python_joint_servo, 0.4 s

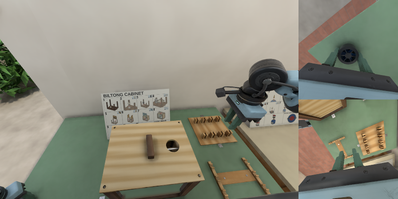R joints 116 72 -90 121 -85 96 -32, 392 -353 311, 0 -2 -100, 99 -16 0, 26. L joints 104 90 -131 108 -107 47 70, 270 518 25, 0 0 -100, 71 -71 0, 56. Torso joints 470. Base. Head -6 40. Camera 155 -8 659, 76 -8 -64, -10 -100 0
right.servo_j([2.030, 1.261, -1.577, 2.107, -1.475, 1.675, -0.557])
right.gripper.move(0.026)
left.servo_j([1.806, 1.573, -2.287, 1.887, -1.874, 0.826, 1.218])
left.gripper.move(0.056)
torso.move(0.470)
base.move(0.000, 0.000, 0.000)
head.move(-0.098, 0.701)

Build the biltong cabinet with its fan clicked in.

right.servo_j([2.030, 1.261, -1.578, 2.106, -1.476, 1.674, -0.558])
left.servo_j([1.870, 1.676, -2.134, 2.082, -1.876, 1.073, 1.269])
left.gripper.move(0.046)
head.move(-0.099, 0.703)
